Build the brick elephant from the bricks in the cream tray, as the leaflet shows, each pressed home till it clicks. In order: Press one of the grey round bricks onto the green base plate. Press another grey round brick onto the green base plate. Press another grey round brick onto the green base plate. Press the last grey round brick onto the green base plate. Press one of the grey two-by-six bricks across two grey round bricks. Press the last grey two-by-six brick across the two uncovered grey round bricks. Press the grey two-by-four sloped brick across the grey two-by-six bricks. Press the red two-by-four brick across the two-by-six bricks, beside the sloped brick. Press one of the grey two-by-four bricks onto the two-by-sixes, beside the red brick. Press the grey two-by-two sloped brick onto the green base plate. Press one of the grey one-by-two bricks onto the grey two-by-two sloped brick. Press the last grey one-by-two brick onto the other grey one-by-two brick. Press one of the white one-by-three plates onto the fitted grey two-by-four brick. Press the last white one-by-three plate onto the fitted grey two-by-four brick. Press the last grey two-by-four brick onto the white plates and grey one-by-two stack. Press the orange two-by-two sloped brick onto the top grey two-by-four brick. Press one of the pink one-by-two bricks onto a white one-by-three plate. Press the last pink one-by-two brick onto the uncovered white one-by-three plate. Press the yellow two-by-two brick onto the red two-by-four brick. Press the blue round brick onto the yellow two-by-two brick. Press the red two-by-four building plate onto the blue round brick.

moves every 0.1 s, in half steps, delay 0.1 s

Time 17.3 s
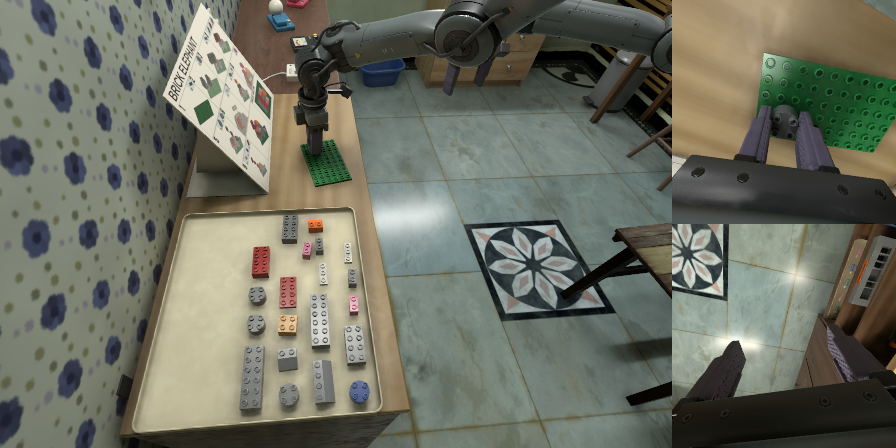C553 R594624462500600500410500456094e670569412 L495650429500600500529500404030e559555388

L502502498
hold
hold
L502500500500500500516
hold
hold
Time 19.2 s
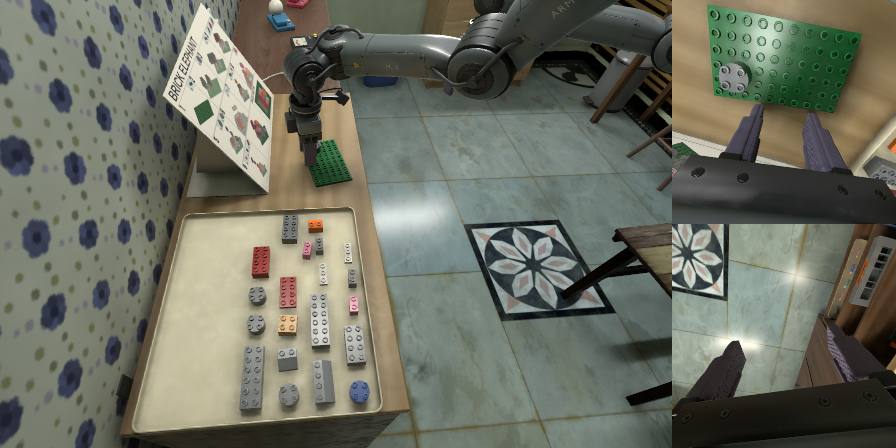C553 R594624462500600500410500456094e670569412 L490643405500600501525501403046e564566373

L471502370498506500500
L473502372498506500500
L471500372500506500500
L471502372500506500500
L471502372500506500500
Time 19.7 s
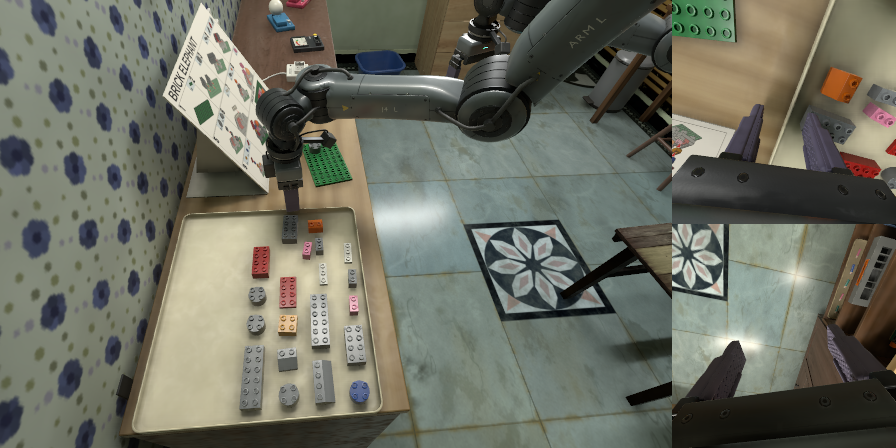C553 R594624462500600500410500456094e670569412 L483643373500600500519500402046e564570359

L473502372500506500500
L473500374500506500500
L473502376498506500500
L473502382498506502500
L476500395500506500500
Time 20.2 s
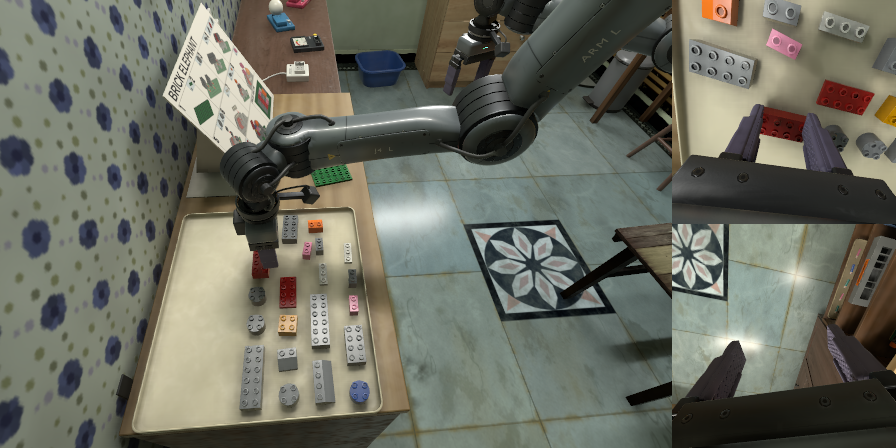C553 R595624462500600500410500456094e670569412 L475644338500600500513500401046e559571348

L485500431
L491500465
L499502488
hold
hold
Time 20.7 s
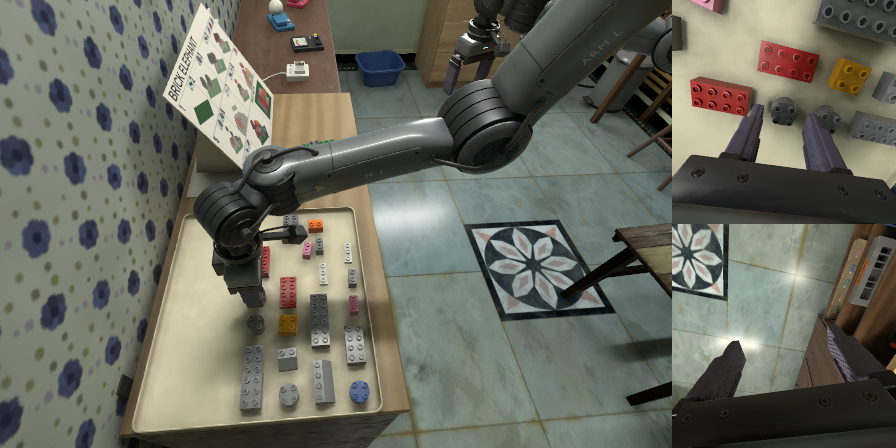C553 R594624462500600500410500456094e670569412 L472644321501600501511500401046e554569342

hold
L498508502500498502500
L498516502
L500524502500498500500
L500526500
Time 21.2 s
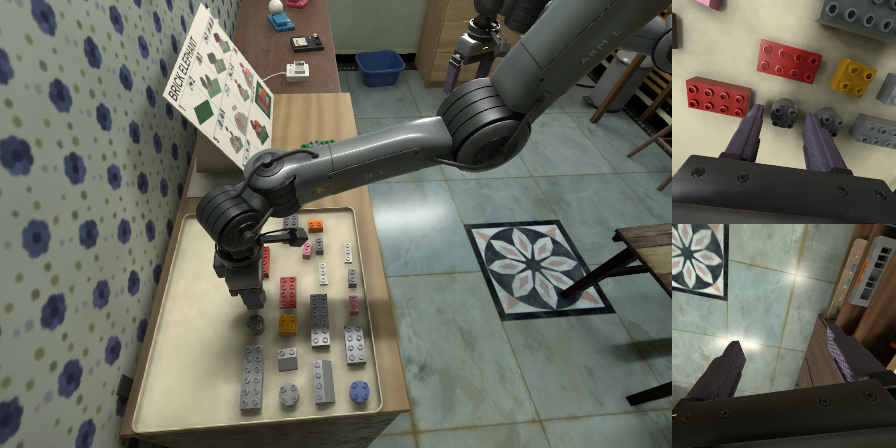C553 R594624462500600500410500456094e670569412 L471646321500600500511501401046e554569343

L500520500
L500512500
L500506500
hold
hold
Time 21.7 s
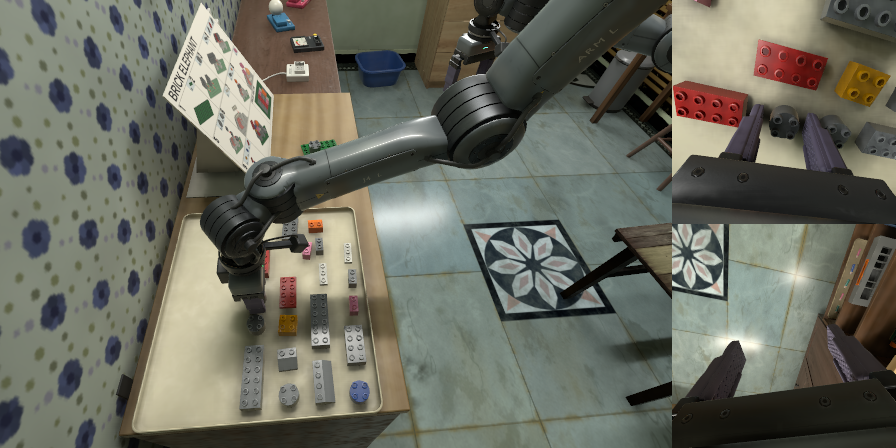C553 R594624462500600500410500456094e670569412 L471650321500600500512500401046e553568344

L500498500500500500460
L500500500500500500460
L500500500500500500460
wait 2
L500500500500500500465
hold
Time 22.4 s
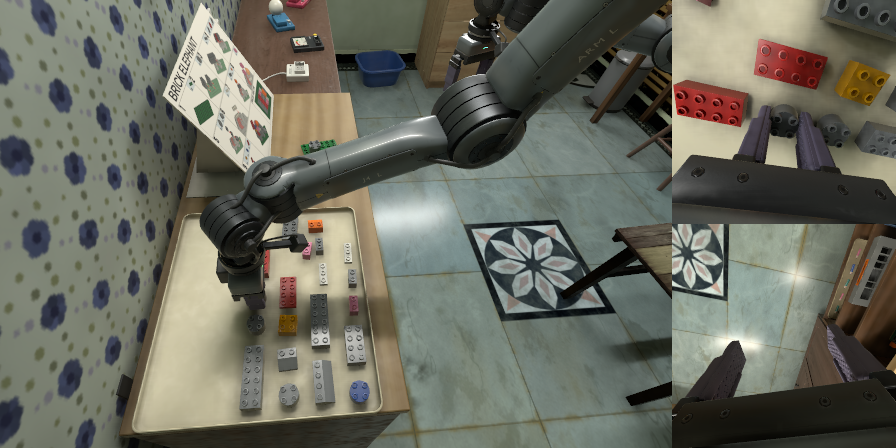C553 R594624462500600500410500456094e670569412 L471650321500600500512500401031e553568344

hold
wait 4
L500484500
L502466506
L508462527500498500500
L518466553500496498500
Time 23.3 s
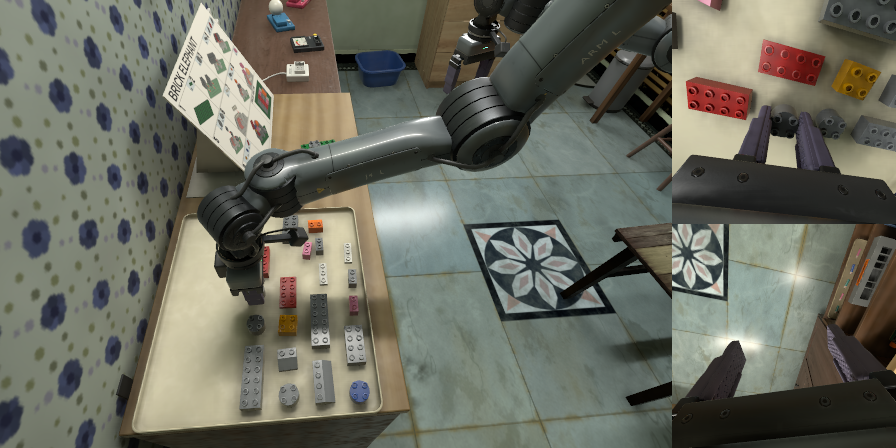C553 R594624462500600500410500456094e670569412 L472645322499600500512500401030e554569343

L528480588500496498500
L536494614500494500500
L539502628500494500500
L539502629500494500500
L539500628502494500500e521502539
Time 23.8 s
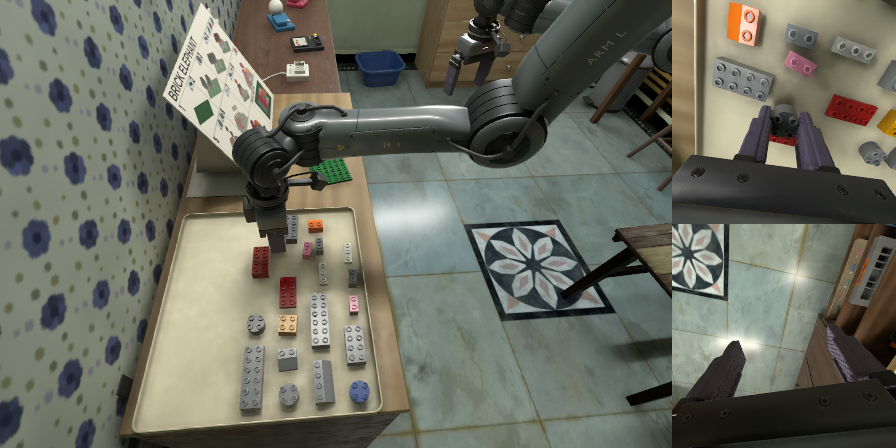C553 R595624462500600500410500456094e670569412 L480642350500600500517500402030e564572349

L539500629502494500500
L540500631500494500500
L539500630500494498500
L539500628500492498500
L539500626500492500500
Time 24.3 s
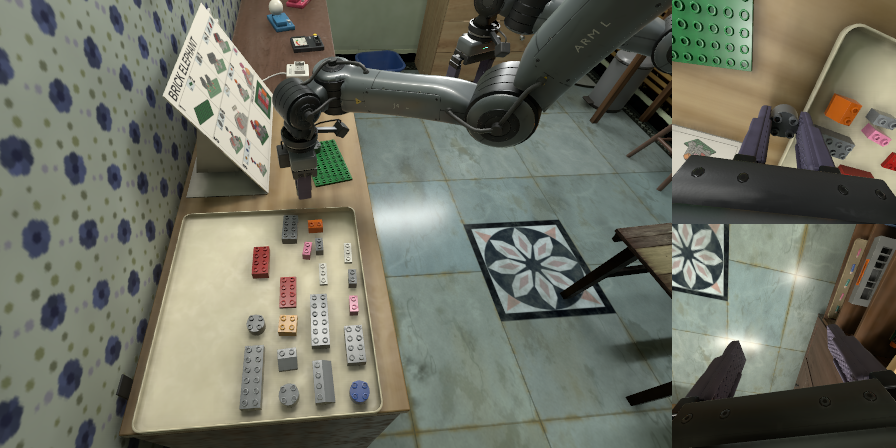C553 R595624462500600500410500456094e670569412 L491642386500600500523500403030e569571360

L539502620502494500500
L534502606502496500500
L521502573500498500500
L511500539500498500500
L503500512
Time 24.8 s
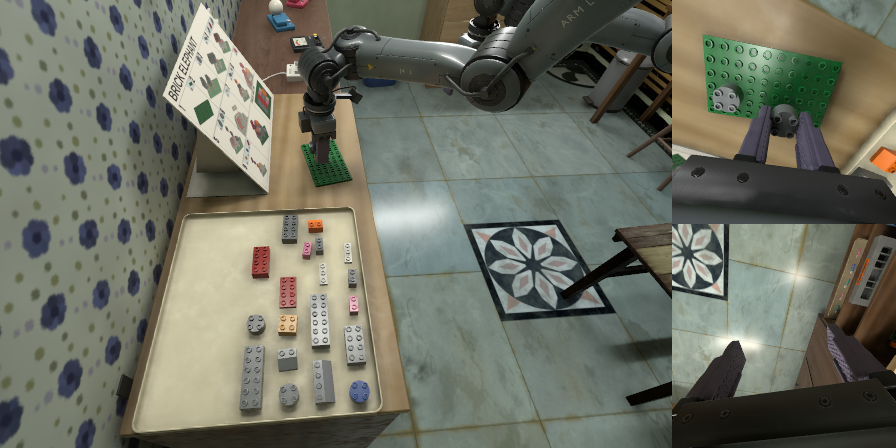C553 R594624462500600500410500456094e671569412 L500642412500600500528500404030e570566375

L500500502
hold
hold
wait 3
L500508500
L500516500
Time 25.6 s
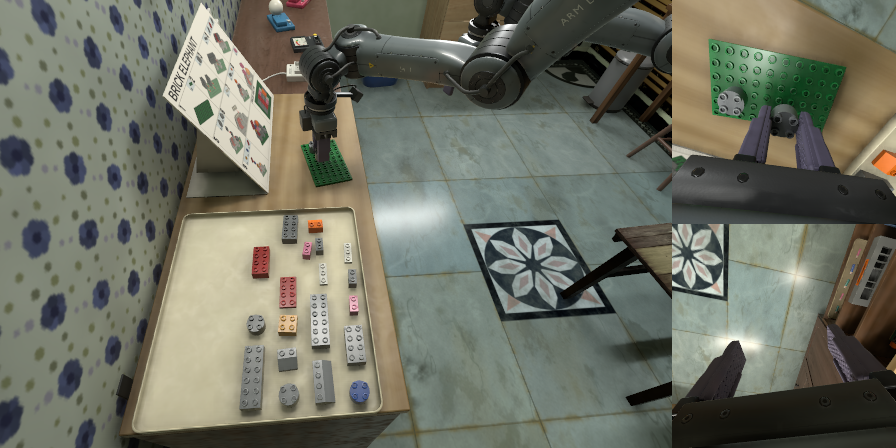C553 R594624462500600500410500456094e670569412 L500642413500600500528500404030e570566376

L500524502
L500530502
L500522500
L500510500
L500506500
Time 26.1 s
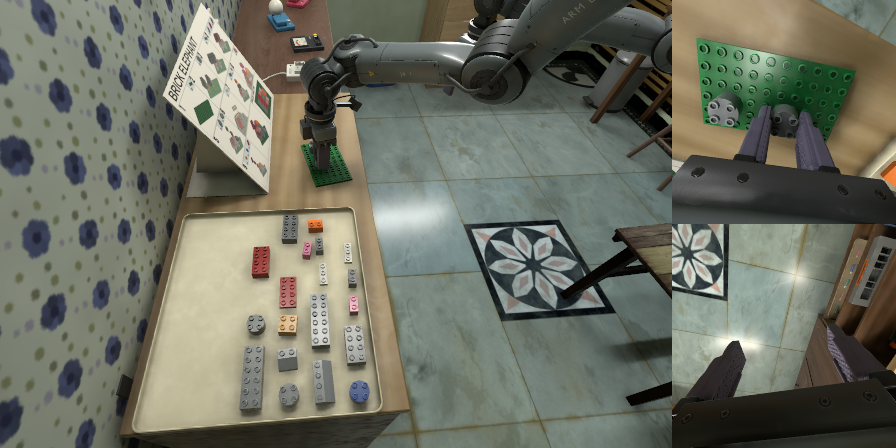C553 R595624462500600500410500456094e670569412 L500648413500600500528500404030e570565378

L500506500
hold
hold
L502510500
L504516498
L504516498
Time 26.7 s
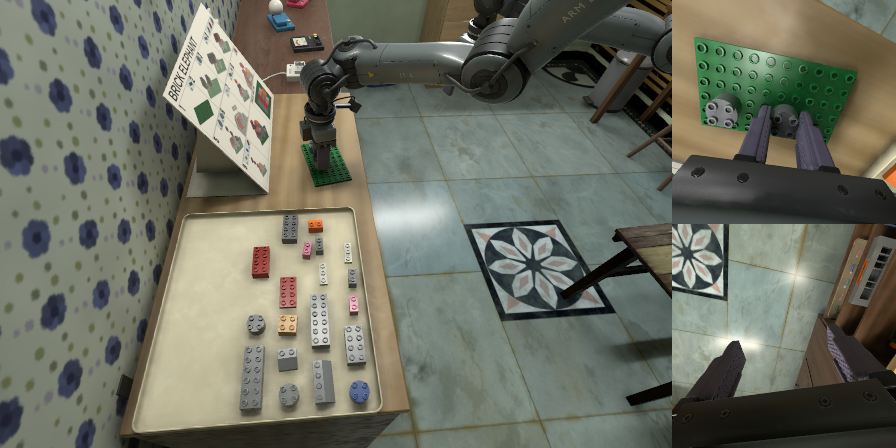C553 R594624462500600500410500456094e670569412 L500650413500600500528500404030e570565378

hold
L504510498
L502506500
L502502500
hold
hold
L502502500500500500515
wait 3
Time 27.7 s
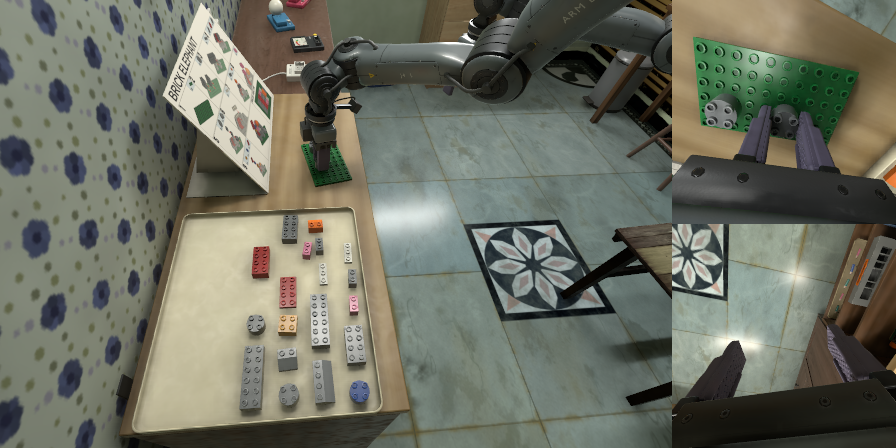C553 R594624462500600500410500456094e670569412 L500650413500600500528500404030e570565378

hold
hold
hold
hold
L500484498
L497468490500502500500
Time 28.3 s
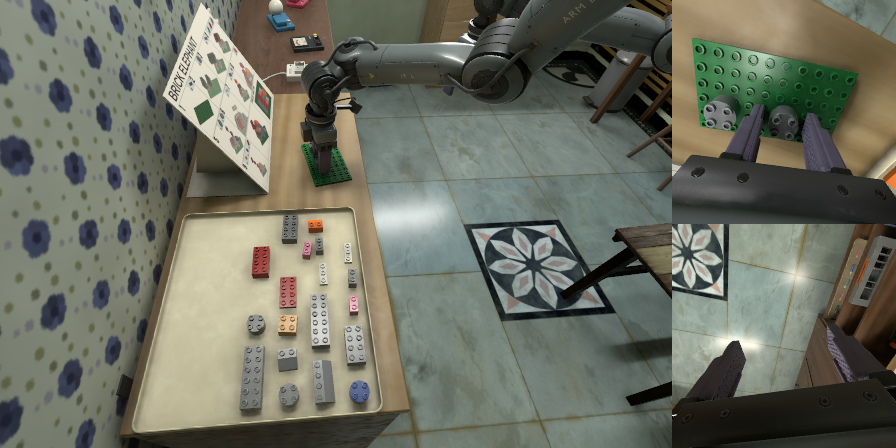C553 R594624462500600500410500456094e670569412 L500650413500600500528500404045e570565378

L489468465500504500500
L483476435500504500500
L477488405500506500500
L470496384500510500500
L467502374500512500500
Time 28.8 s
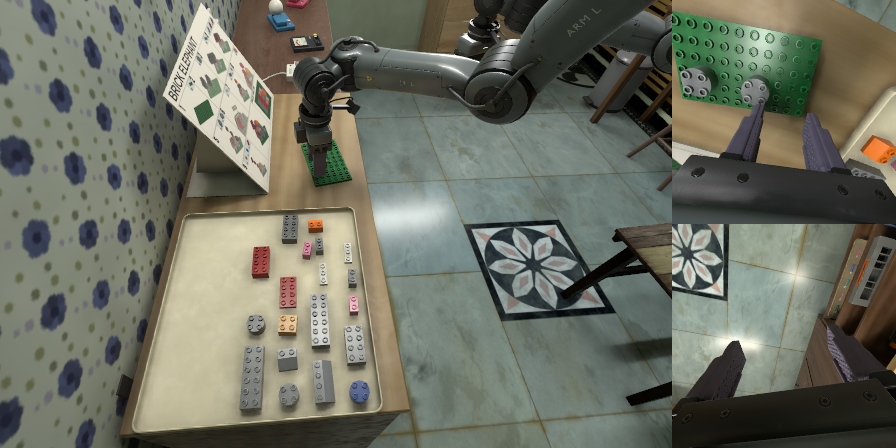C553 R594624462500600500410500456094e670569412 L497643400500600500525501403045e571569368

L467502372500510500500
L469502374500510500500
L467500374498510500500
L467502374498510500500
L467502374500510500500
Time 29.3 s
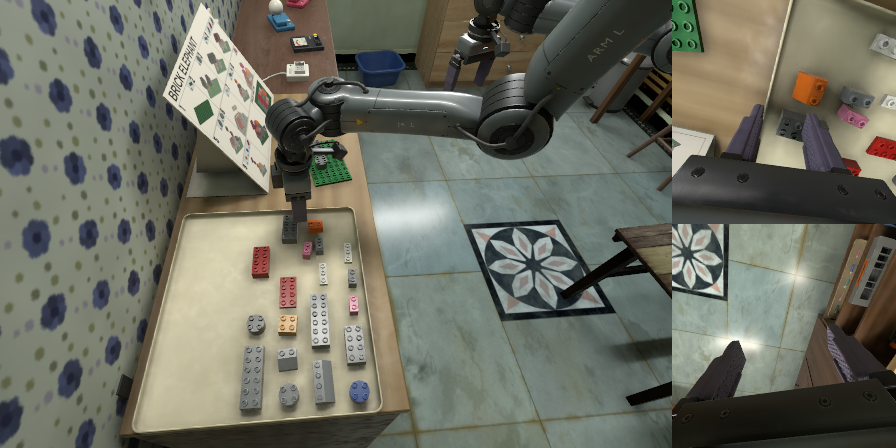C553 R595624462500600500410500456094e670569412 L488643365500600500515500401045e571573353

L469500374500510500500
L469500374500510500500
L467502372500510500500
L467502376498510500500
L470500384498508500500
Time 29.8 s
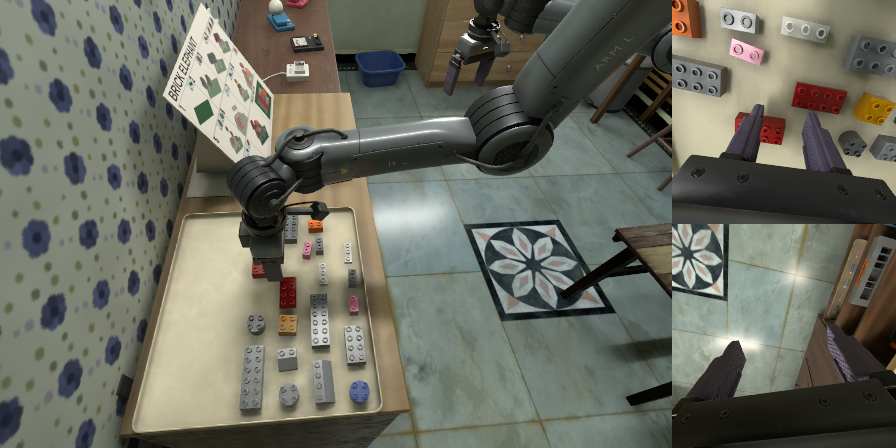C553 R594624462500600500410500456094e670569412 L478644327500600501504501400045e561572342

L475500398500508500500
L483500431
L491500465
hold
L500500498
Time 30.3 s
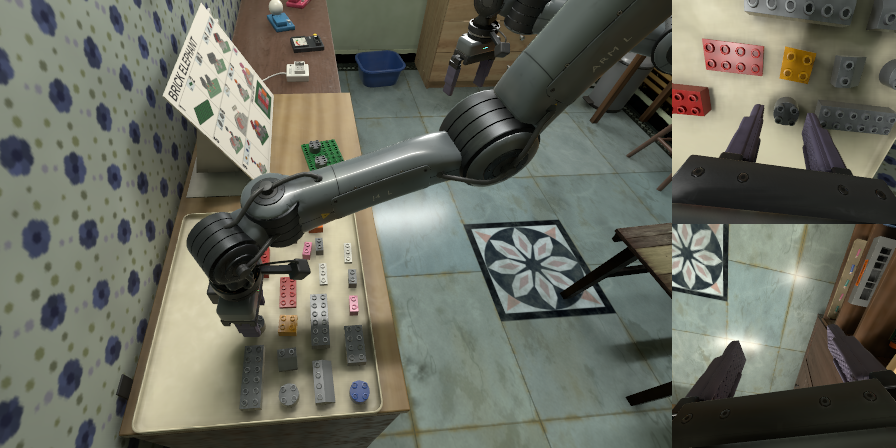C553 R594624461500600500410500456094e670569412 L473644308500600501499501400045e554569337

L500500500
hold
L500502500
L500508500500498500500
L500516500500496500500
L500524500500496500500
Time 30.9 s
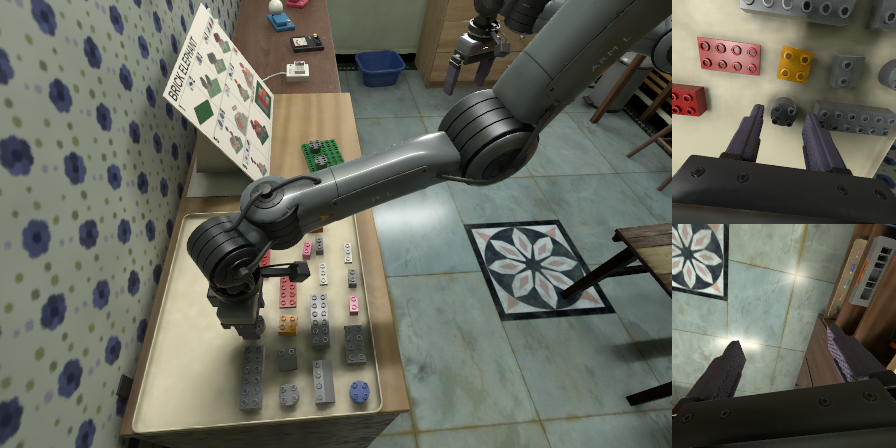C553 R594624462500600500410500456094e670569412 L473645307500600500500500400045e554569337

L500526500
L500520500
L500512500
L498506500
hold
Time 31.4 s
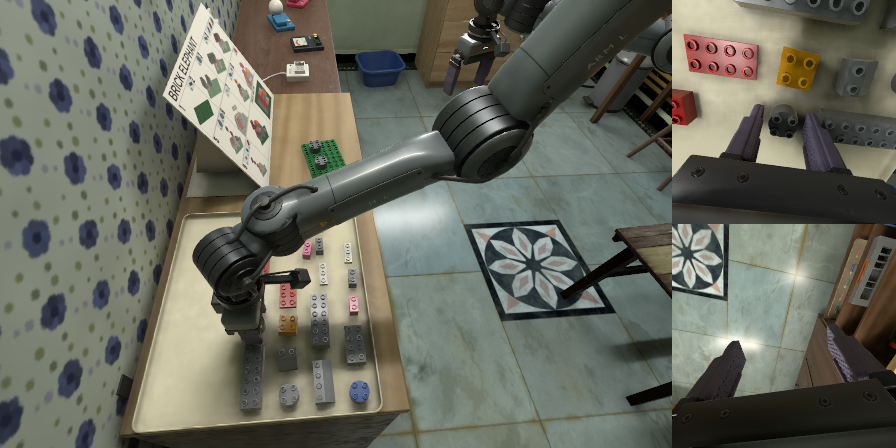C553 R594624462500600500410500456094e670569412 L473650307500600500502500400045e552568337

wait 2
L500500500500500500460
L500500500500500500460
L500500500500500500460
hold
L500500500500500500463
hold
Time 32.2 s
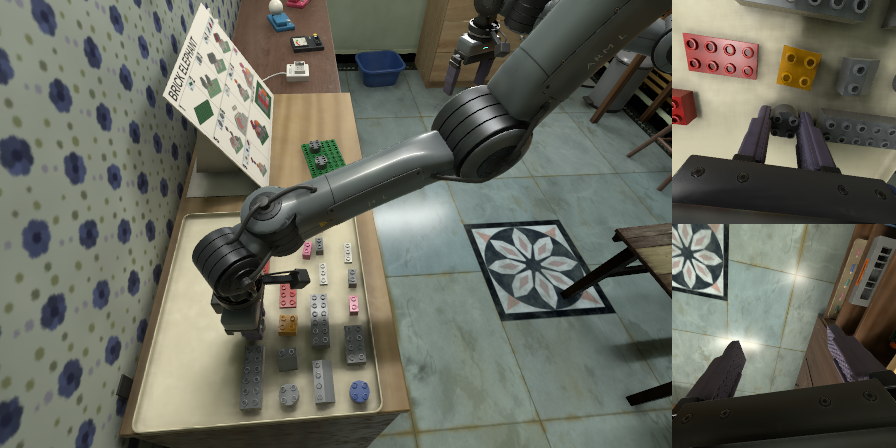C553 R594624462500600500410500456094e670569412 L472650307500600500502500400030e552568337

hold
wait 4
L500486502
L502470506
L505462520500498500500
L511462541500496500500
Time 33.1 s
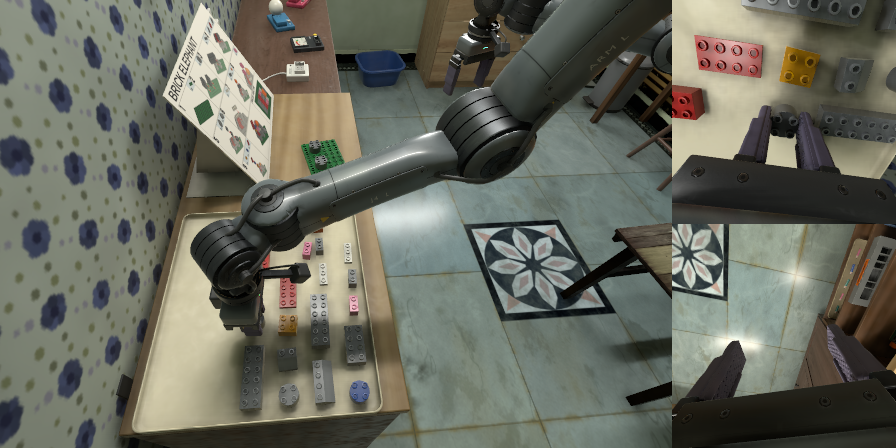C553 R594624462500600500410500456094e670569412 L473646308500600500502500400030e553569337

L519478573500496500500e534512526
L525494600500494500500
L529500618500492500500
L531500620500492500500
L531500620500492500500
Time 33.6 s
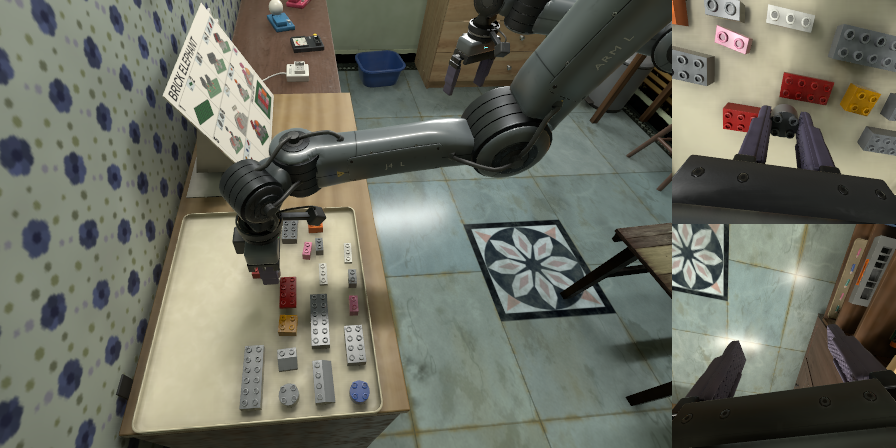C553 R594624462500600500410500456094e670569412 L479642333499600500508500400030e563572344

L529498620500492498500
L529498620502494498500
L531500620502494500500
L531500622500492500500
L531500622500492500500
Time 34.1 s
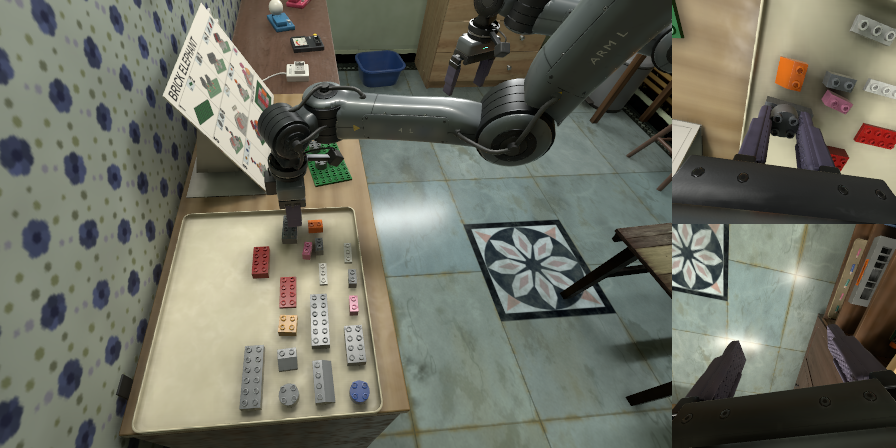C553 R594624462500600500410500456094e670569412 L487641366500600500515500401030e570573351

L529498620500492500500
L529498620502492500500e494486557
L529498622502492500500e495482567
L531500622500494500500
L531500620500494500500
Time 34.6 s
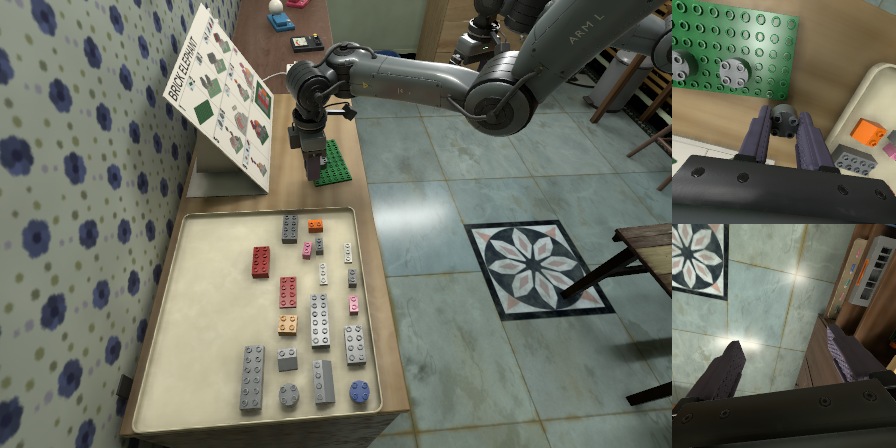C553 R594624462500600500410500456094e670569412 L496641400500600500522500403030e570570365

L529500618500492500500
L526502610500492500500
L523504595502494500500
L517504563
L508504531
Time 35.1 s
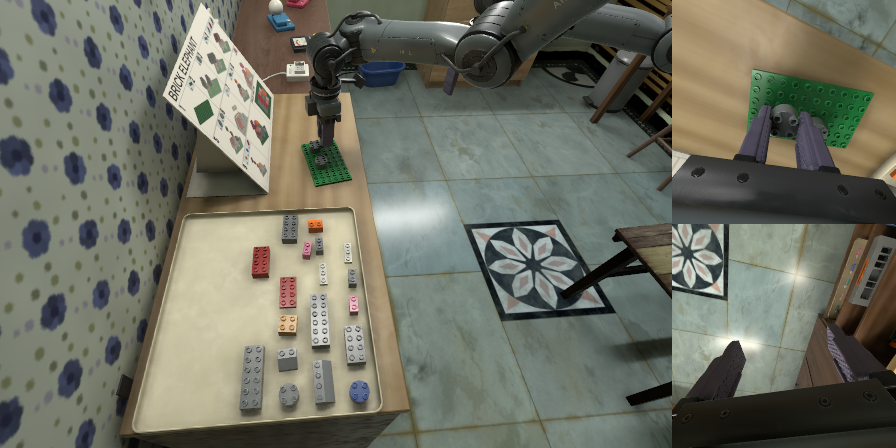C553 R594624462500600500410500456094e670569412 L503642429500600500528500404030e568561383

L503502510500500500500
hold
L500500500
hold
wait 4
L500506500500502500500
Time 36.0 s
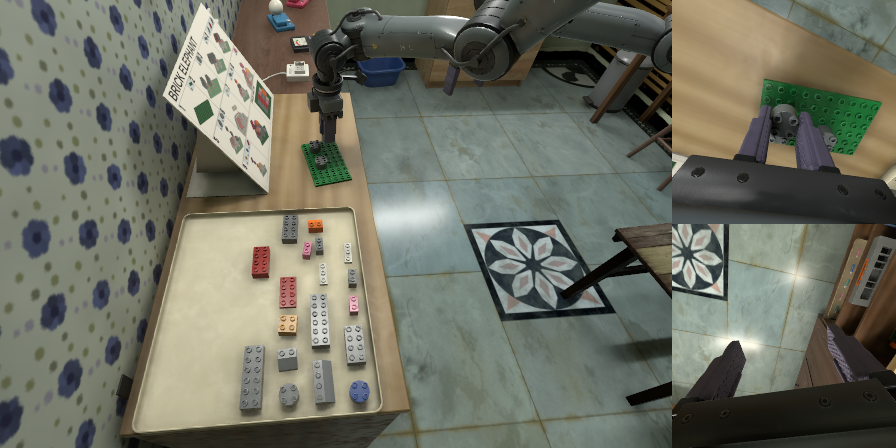C553 R594624462500600500410500456094e670569412 L503642431500600500529500404030e568560386

L502512500
L500520500500502500500
L500524500
L498520500
L496514500
